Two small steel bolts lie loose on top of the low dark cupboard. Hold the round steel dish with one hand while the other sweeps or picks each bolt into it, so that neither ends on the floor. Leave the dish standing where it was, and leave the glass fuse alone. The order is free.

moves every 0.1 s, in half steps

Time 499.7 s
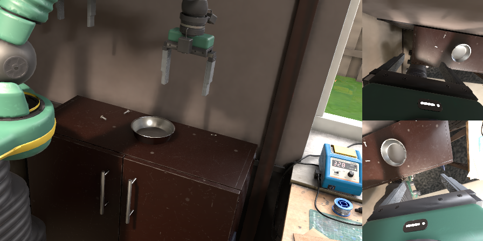C527 R516596489500600500591500458110e451498454 L424578562500600500591500458110e367505508

R497496500 L496498499
L496498499 B500495500
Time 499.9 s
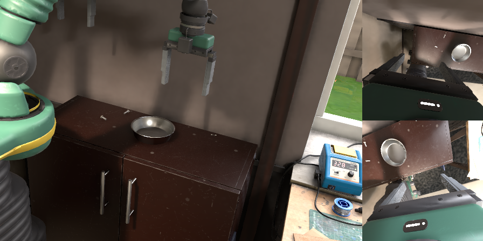C527 R516596489500600500591500458110e452498455 L424578562500600500591500458110e367505508

B500482500
R501498496 B500466500
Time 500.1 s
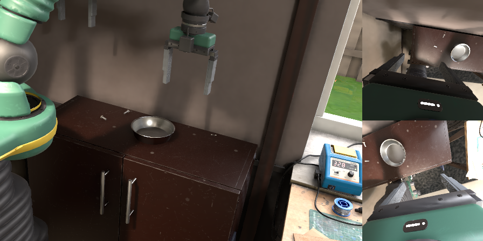C527 R518595489501600499591499458110e455498453 L426578561501600499591499458110e370506507

B500454500
B500449500
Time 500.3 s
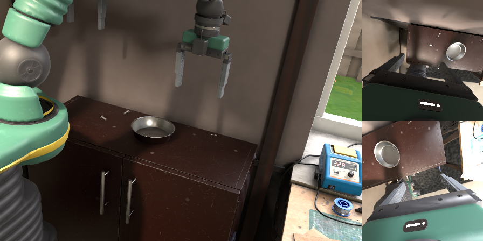C527 R528595483500600500591499458110e464498449 L436578556501600500591499458110e379506503

B500451500
L503496497 B500460500
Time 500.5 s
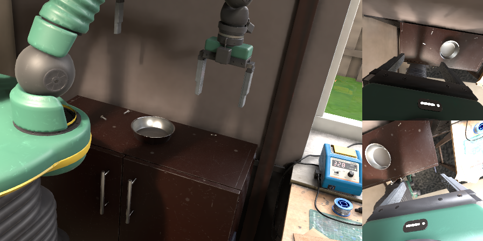C527 R541597477499600500591501458110e474498445 L450578550499600500591501458110e389506498

B500476500
hold
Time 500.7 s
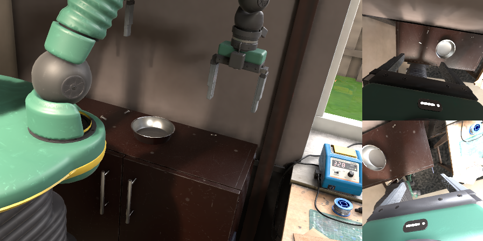C527 R547597475498600500591502458110e479498442 L455578548498600500591502458110e395506495

hold
hold
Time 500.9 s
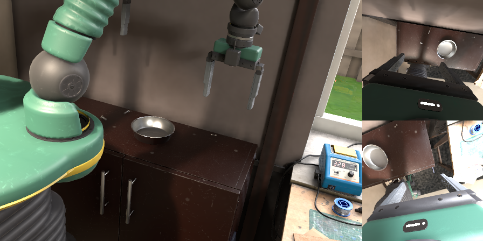C527 R543596477500600500591500458110e478497442 L451578550500600500591500458110e393505496

hold
hold
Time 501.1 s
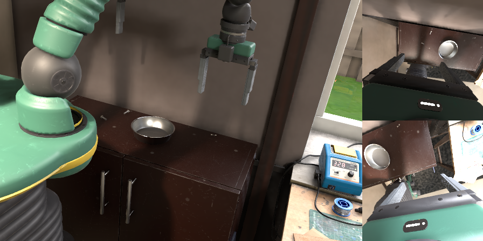C527 R540595478501600500591499458110e477497442 L448578551501600500591499458110e393505496

hold
hold
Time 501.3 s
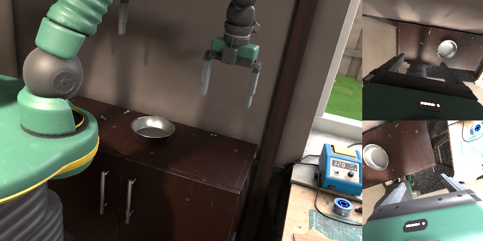C527 R543596477500600500591500458110e479498442 L451578550500600500591500458110e394506496

hold
hold
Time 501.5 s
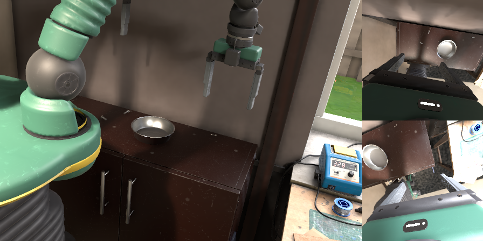C527 R544596476499600500591501458110e479498442 L452578549499600500591500458110e395506496

hold
R488506516501498501484 L497514506501502499483 B500500500
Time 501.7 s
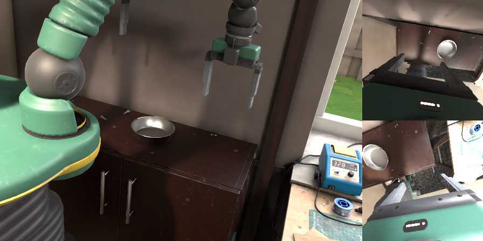C527 R543596477500600500591500458110e479498442 L451578550500600500591500458110e394506496

R482520533502496504469 L506534511503502497466
R476536552503494508500 L516554518506502497500
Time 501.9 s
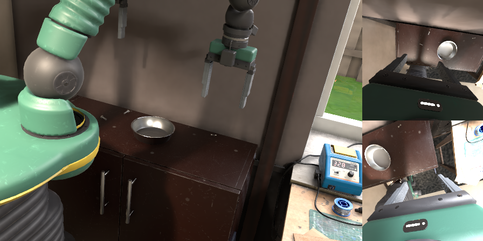C527 R541599481497600501592503460087e480499443 L452583551501600501590500457087e395506496

R471544566503492511468 L520568525507504496465
R465550574503490511500 L520582528508506494500
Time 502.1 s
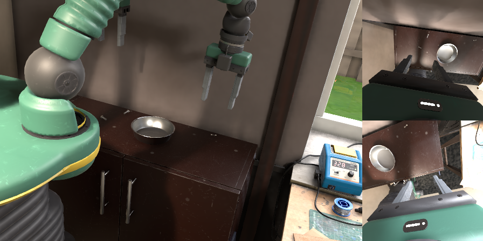C527 R538604488493600501593507463063e483501447 L455591554502600504590500456060e397508498

R460554580505490513482 L519588532508506494477
R458556582505490513500 L519590532510506496500
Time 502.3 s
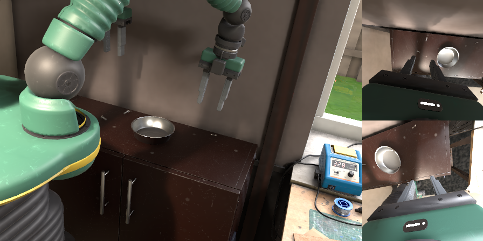C527 R534610497488599502593512466048e486505452 L457601557504600506589500454043e399511500

R458554584506490511483 L522590532511506494480
R460554583506490511500 L522590532510506493500
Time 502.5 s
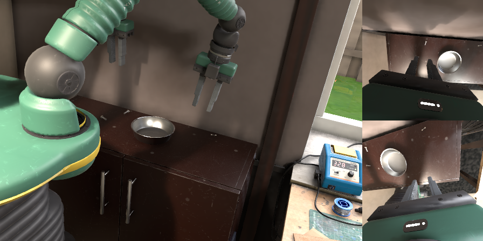C527 R530617506484599503594517470032e489510457 L460611561505599510588500452026e402515503

R461554582507490513500 L522590532510506493500
R460556580506490514500 L522588532510506493500
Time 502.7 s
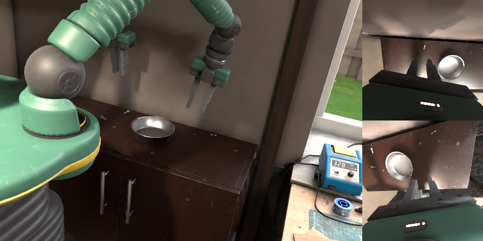C527 R526623515478598504594522474032e491516462 L462620564508599512587500450026e404520505

R461556576506490511500 L520586528510506493500
R462558563504492510500 L518578525508504494500
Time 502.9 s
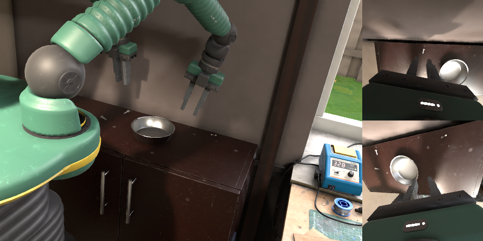C527 R522629523474596505594526478032e494522467 L465630567510598515586499448026e407525508

R464558549504492510500 L515568522508504494500
R468554533506494508500 L510558518507504496500
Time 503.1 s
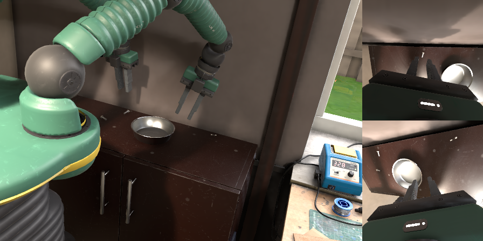C527 R518636527470595505593530481032e496529471 L466637570511598517585499447026e409530510

R475548520504494507500 L507550513507504496500
R480538512504496504500 L506538508
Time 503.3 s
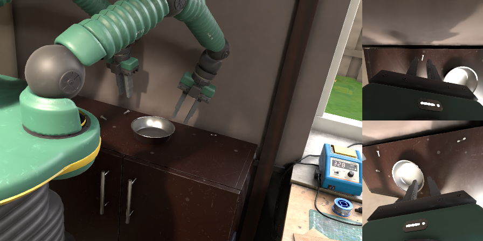C527 R516641529468594505593533483032e497533472 L467642571513597519584500446026e410534511

R485528505503496503500 L503528506503502497500
R492514500 L500514503
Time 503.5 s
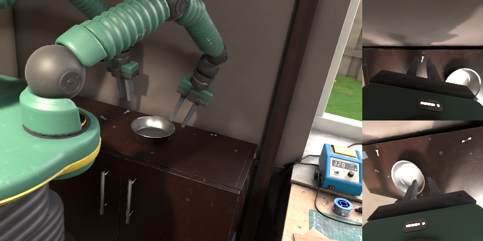C527 R515644530467594505593534484032e498536473 L468645572513597519584499445026e411536512

L497502500501500499500
R496496499
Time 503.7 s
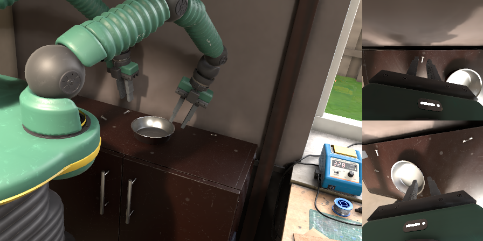C527 R515644530467594506593534484032e498536473 L468645572514597520584499446026e411536512

hold
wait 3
R497494497 L496496499
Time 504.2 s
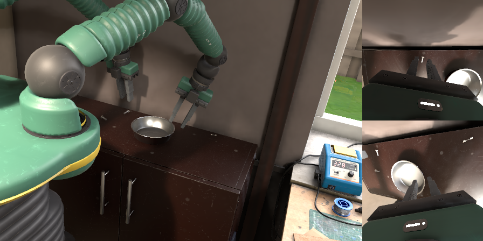C527 R515644530467594506593534484032e498536473 L468645572514597520584499446026e411536512

hold
hold
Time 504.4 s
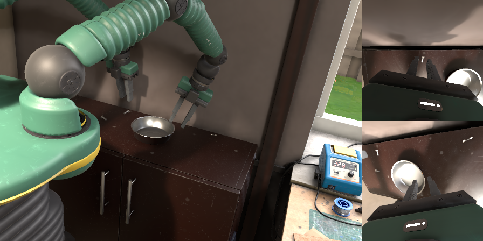C527 R515644530467594506593534484032e498536473 L468645572514597520584499446026e411536512

R496496499 L497496497
hold
hold
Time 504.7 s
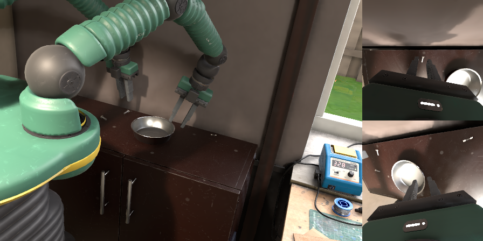C527 R515644530467594506593534484032e498536473 L468645572514597520584499446026e411536512

R494512500500500500497 L501514501501502501497
R490528502500500503500 L506532506
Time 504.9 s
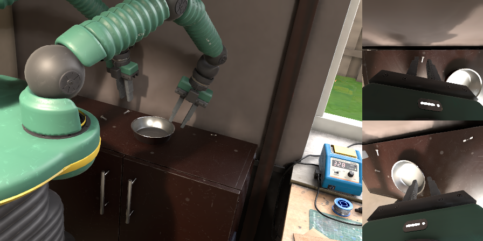C527 R514645530467594506593534484029e498536474 L468646572513597520584500445023e411537512

R486538503500500503497 L509544508
R487536505 L509546511
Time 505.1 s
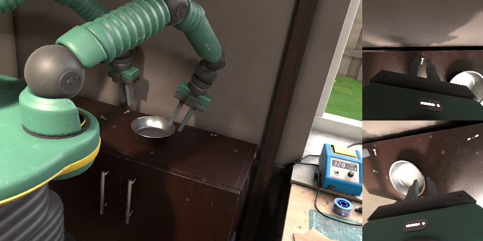C527 R513649530465594505592535484026e498539475 L469651573513597520583500445023e413542513

R486530503501500499497 L504540507
R486524500 L502530504
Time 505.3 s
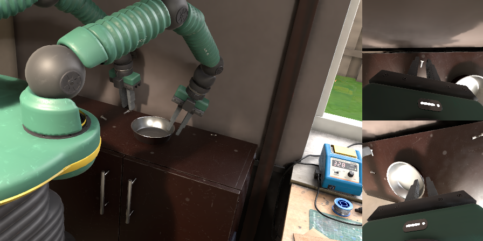C527 R512653531466594506592535484023e499541475 L470656574513597520583500445023e414546514

R489514497 L500518503
R493506499 L500510503
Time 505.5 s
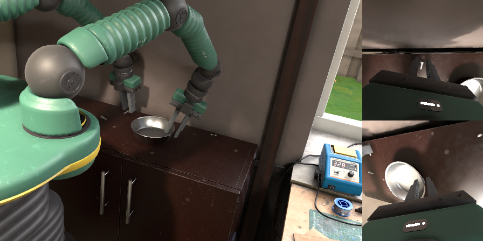C527 R511655531466594506593535484023e498542476 L470659574513597520583500445023e414549515

L499504501
R497498500
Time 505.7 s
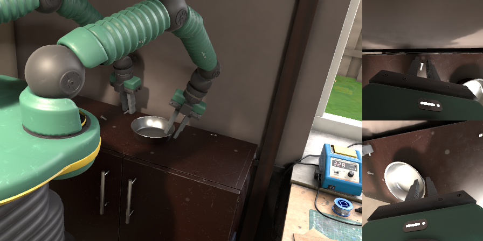C527 R511656531466594506593535484023e498542476 L470660575513597520583500445023e414550515

hold
R499496499500500500497 L497496497500500500497
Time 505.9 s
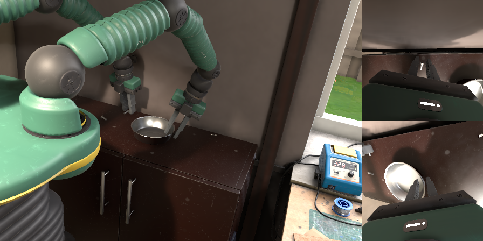C527 R511656531466594506593535484023e498543476 L470660575513597520583500445023e414550515

hold
R497498497500500500497 L497496497500500500497
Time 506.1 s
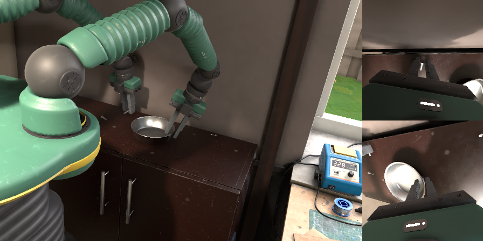C527 R511656531466594506592535484020e499543476 L470660575513597520583500445020e414550515

R497498497500500500497
R497496500500500500497 L497496500501500499497
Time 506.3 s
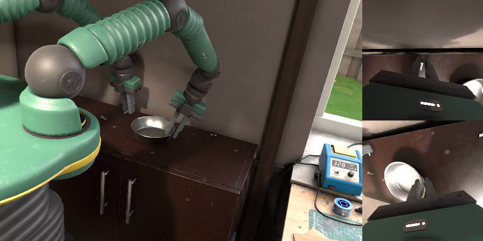C527 R511656531466594506592535484017e499543476 L470660575513597520583500445017e414550515

R497496500500500500497
R496496499500500500497 L496496499500500500497
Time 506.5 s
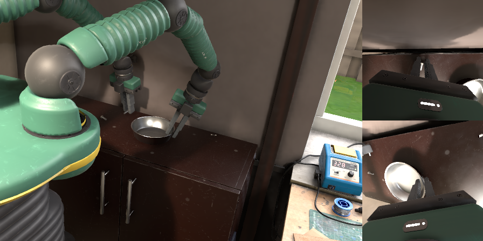C527 R511656531466594506592535484014e499543476 L470659575513597521583500445014e414549515

R497496497500500500497 L497498497
R499496499500500500497 L499498499500500500497
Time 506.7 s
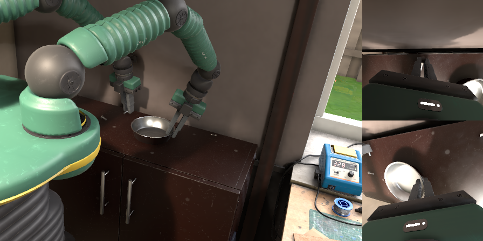C527 R511656531465594506592535484011e499543476 L470660575513597521583500445011e414550515

hold
R499496499499500499497
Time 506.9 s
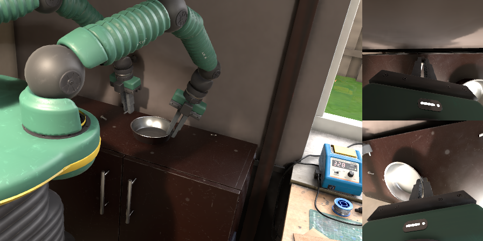C527 R511656531465594506592535484008e499543476 L470660575513597521583500445010e414550515

hold
L497494497
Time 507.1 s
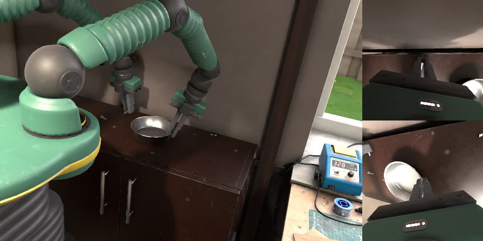C527 R511655531466594505592535484007e498543476 L470660575513597521583500445010e414550515

R497498500 L494482494
L493466493
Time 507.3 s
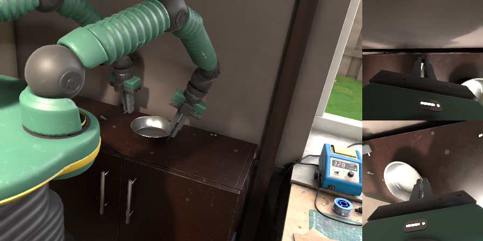C527 R511656531466594505592535484007e498543476 L470658574513597521583500445010e414548514

L491452489
L490444488
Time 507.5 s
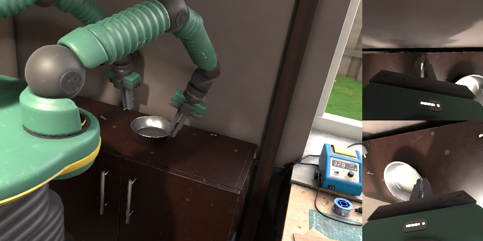C527 R511656531466594505592535484007e498543476 L470654573513597521583500445010e413544514

L490446488
L491454489
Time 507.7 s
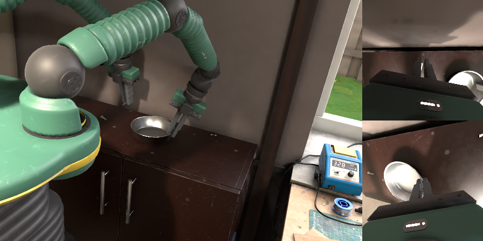C527 R511656531466594505592535484007e498543476 L469648572513597521583500445010e412539512

L493470493
hold
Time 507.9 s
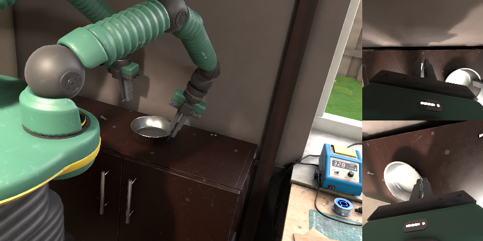C527 R511656531466594505592535484007e498543476 L468645572513597521583500445010e412536511

hold
hold
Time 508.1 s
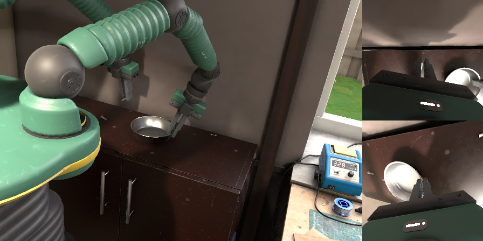C527 R511656531466594505592535484007e498543476 L468645572513597521583500445010e411536511

L508498480500508500500
L519496457501518499500
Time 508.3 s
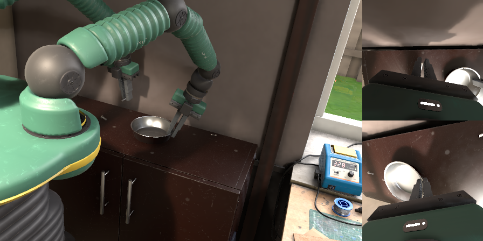C527 R511656531466594505592535484007e498543476 L469645570513597520582500443010e412536511

L531496436501528499500
L539496421500534497500
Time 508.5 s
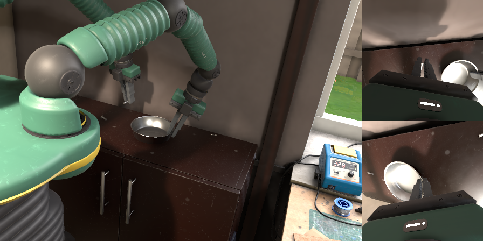C527 R511656531466594505592535484007e498543476 L472645564516597520576500435010e412533509

L542496413500536497500
L543494408501538496500
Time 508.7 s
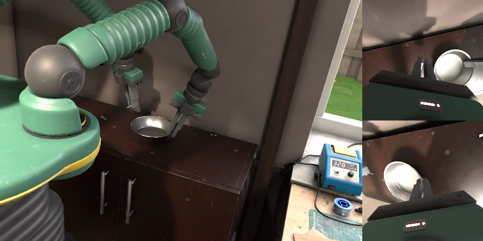C527 R511656531466594505592535484007e498543476 L477645555519597517567500426010e413531506

L543496408501538496500
L544498410501538496500
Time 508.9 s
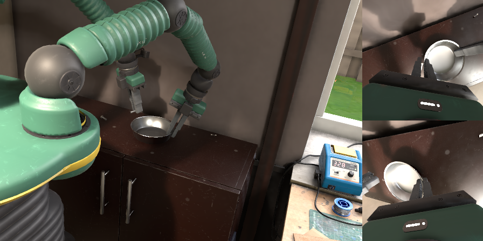C527 R511656531466594505592535484007e498543476 L482645546523596515556499417010e414529504

L542504413501538499500
L540512420501534499500e511514497
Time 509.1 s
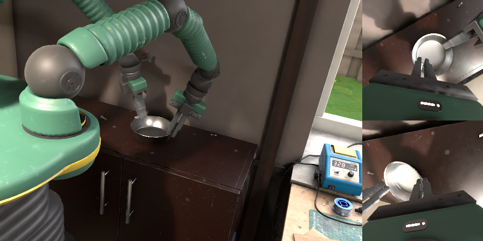C527 R511656531466594505592535484007e498543476 L487645536526596512544500410010e415529502

L530530443500522497500e512530511
L522544468500510497500e515542517
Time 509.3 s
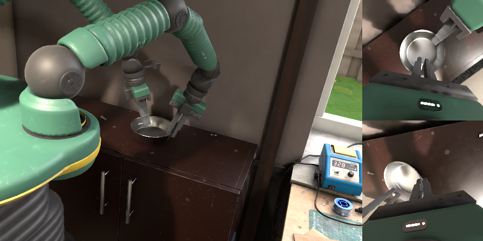C527 R511656531466594505592535484007e498543476 L491648530527596510536500407010e416531502

R499496499501500499500 L512546487e516542512
L506538497e514538508
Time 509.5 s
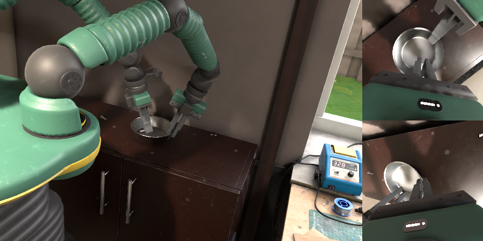C527 R511656531466594505592535484007e498543476 L492654528527596510534500406010e418535503

L503526500
L500514500500500500514
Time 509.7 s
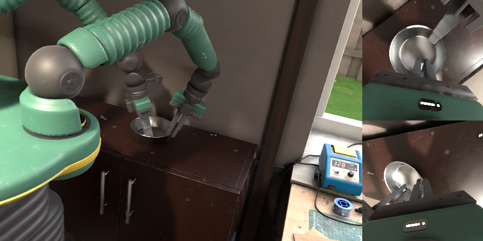C527 R511656531466594506592535484007e498543476 L493657528528596510535500406010e419538504

hold
hold
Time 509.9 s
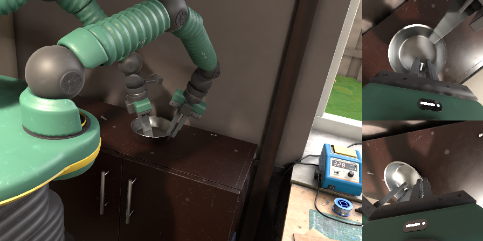C527 R511656531466594506592535484007e498543476 L493658528527596510534500406024e419539504

hold
hold
hold
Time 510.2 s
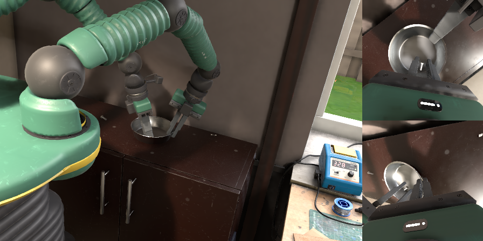C527 R511656531466594506592535484007e498543476 L493658528527596510534500406024e419539504

L496476499
L491456497
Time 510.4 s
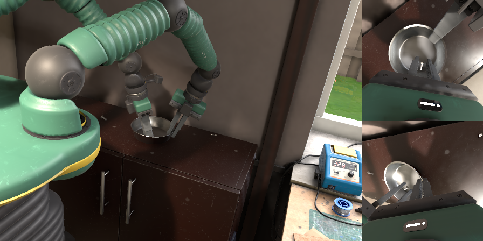C527 R511656531466594506592535484007e498543476 L493657528527596510534500406024e419538504

L484438499
L477432503500502500500
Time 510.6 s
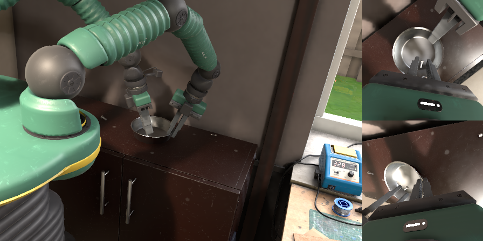C527 R511656531466594506592535484007e498543476 L492651528528596510534500406024e417533503

L466446515500512503500
L455468524500524508500
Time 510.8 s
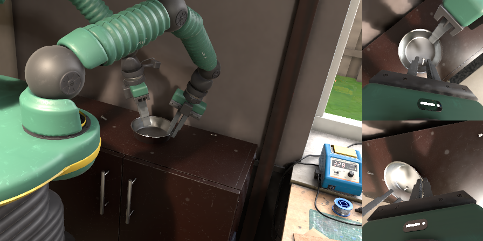C527 R511656531466594506593535484007e498543476 L489645529527596509531500405024e413528504

R497498500 L448488528500532511500
L447496532502536510500
